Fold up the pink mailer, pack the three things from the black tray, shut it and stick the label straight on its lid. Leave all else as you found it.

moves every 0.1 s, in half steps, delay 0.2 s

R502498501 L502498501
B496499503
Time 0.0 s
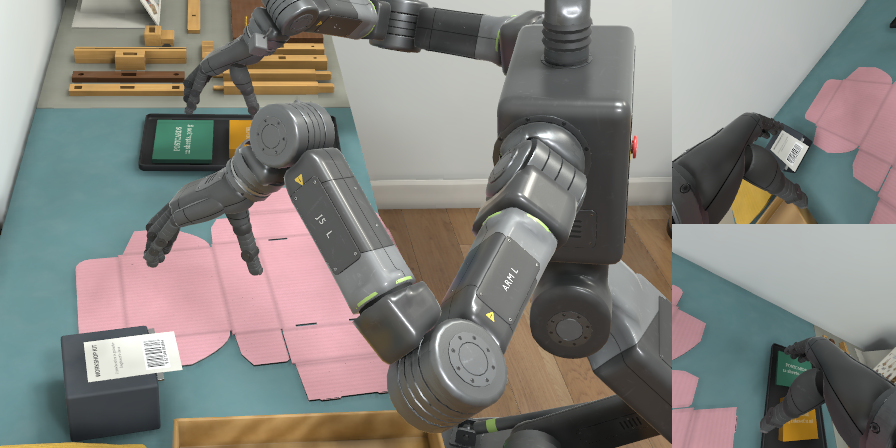C533 R463700637500600500403500525096t515488623i521606624m504606625r487607622l472604602e537678687 L469682508500600500597500475096t515512623i521394624m504394625r487393622l472396602e536676452

B487498512
B473496524
L513492500 B461494534
B450491543
B443489550
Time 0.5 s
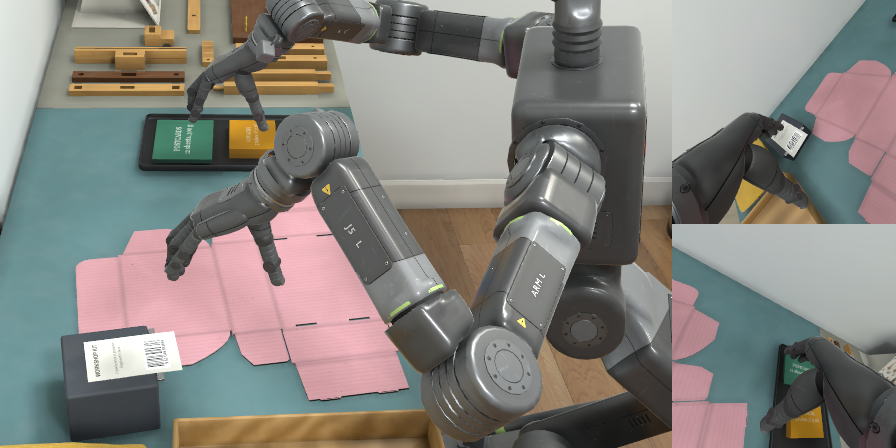C533 R471700625500600500402500518096t515488623i521606624m504606625r487607622l472604602e540678682 L488682497501600500598499483096t515512623i521394624m504394625r487393622l472396602e555676447

B439488554
B439488554
B442489552
B446490548
B454492540
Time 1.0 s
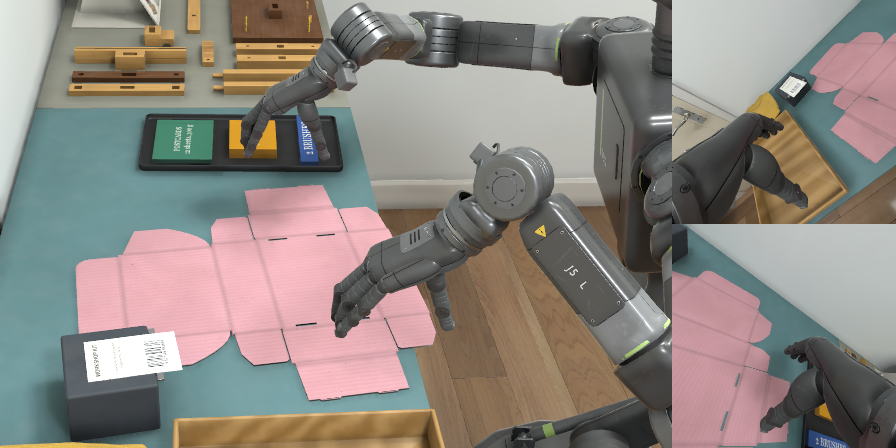C533 R495699601500600500400500500096t515488623i521606624m504606625r487607622l472604602e553678668 L535682478500600500600500501096t515512623i521394624m504394625r487393622l472396602e613676441

B464494531
B477496521
B490498509
hold
hold
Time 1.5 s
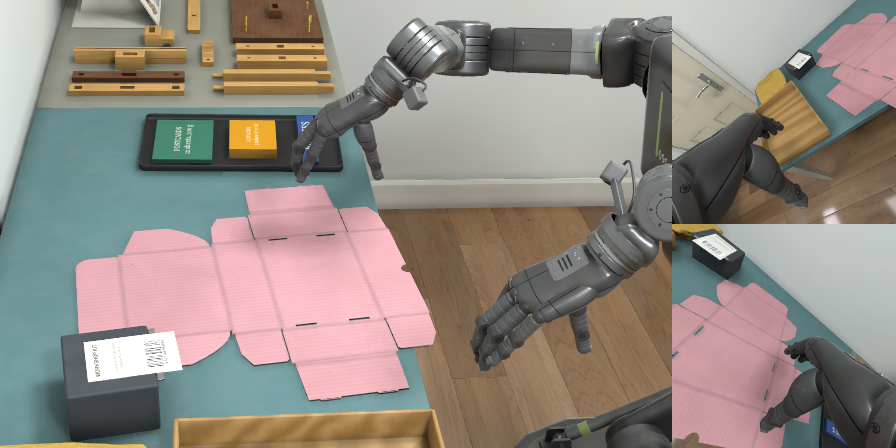C533 R511699589500600500401500489096t515488623i521606624m504606625r487607622l472604602e561678662 L563682472500600500599500511096t515512623i521394624m504394625r487393622l472396602e644676443

hold
hold
R507494504
hold
hold
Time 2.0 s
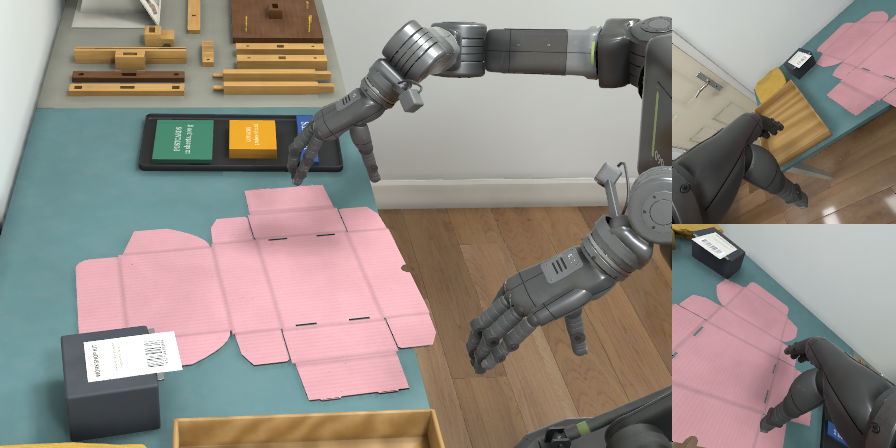C533 R510699589500600500401500489096t515488623i521606624m504606625r487607622l472604602e561678662 L562682472500600500599500511096t515512623i521394624m504394625r487393622l472396602e644676442

hold
hold
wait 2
R503498499496500499500
R504500493492502497500
R507504486487502495500e501498503
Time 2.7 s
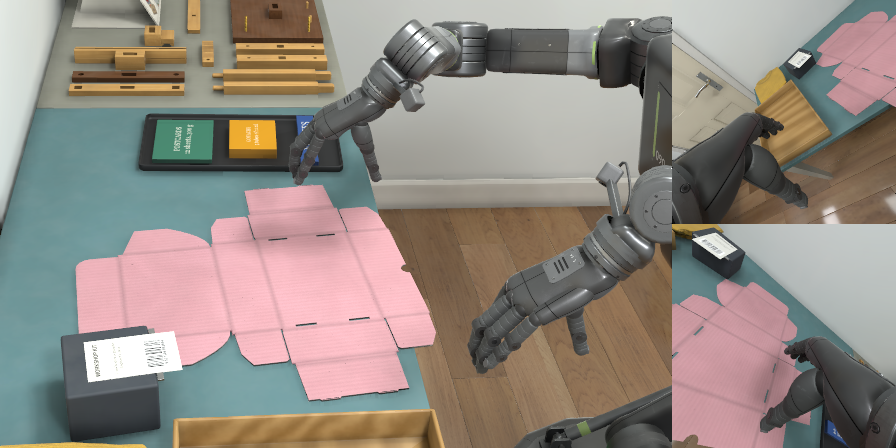C533 R510700589500600500401500489096t515488623i521606624m504606625r487607622l472604602e561678662 L561682472500600500599500511096t515512623i521394624m504394625r487393622l472396602e644676442

R512504477480504491500e502494507
R514504471472506488500e502496507
R517504463467508485500e502498507
R521502458460510480500e503498510
R524498453455514476500e504496512
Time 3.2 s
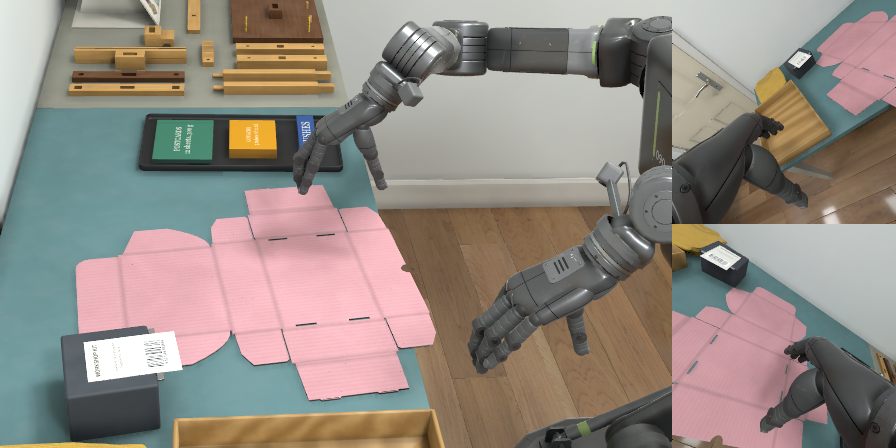C533 R512701582508598483400506492096t515488623i521606624m504606625r487607622l472604602e561677663 L561682471500600500599500511096t515512623i521394624m504394625r487393622l472396602e644676442

R530494449449518470500e504498512
R531486445445520462500e504498512
R531478447441524456500e504496512
R528466450439530449500e506496515
R524458453436534440500e507496515
